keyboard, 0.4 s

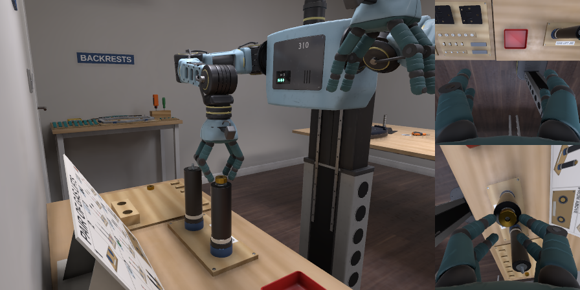R 2 214 668, 0 100 0, -95 0 -31, 35, tips 19 -25 131, 19 26 131, -19 24 131, -19 -24 131. L 242 3 447, 0 100 0, -51 0 86, 112, tips 19 66 131, 19 -66 131, -19 -66 131, -19 66 131. Base. Camera 416, 0 21 98, 100 0 0

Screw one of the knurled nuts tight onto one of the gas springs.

R> a8 s14 q50 x1 middle 0 1 0 ring 0 -1 0
